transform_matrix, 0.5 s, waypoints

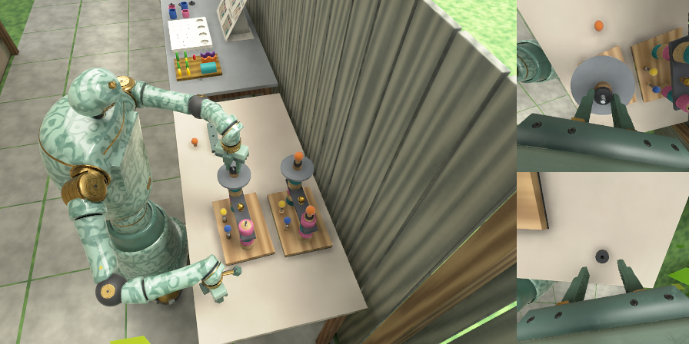R 470 -431 75, 0 0 -100, 53 -85 0, 52. L 520 -45 301, 0 0 -100, 94 -34 0, 31. Base. Camera 625 -856 1309, -1 62 -79, 100 2 0
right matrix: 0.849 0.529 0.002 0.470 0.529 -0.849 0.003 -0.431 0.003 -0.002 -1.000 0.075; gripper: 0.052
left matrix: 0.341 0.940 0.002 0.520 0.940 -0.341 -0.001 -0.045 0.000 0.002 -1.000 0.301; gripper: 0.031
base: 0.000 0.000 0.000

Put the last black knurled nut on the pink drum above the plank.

right matrix: 0.849 0.529 0.001 0.470 0.529 -0.849 0.003 -0.431 0.003 -0.002 -1.000 0.075
left matrix: 0.129 0.992 0.002 0.520 0.992 -0.129 0.000 -0.045 0.000 0.002 -1.000 0.302; gripper: 0.046
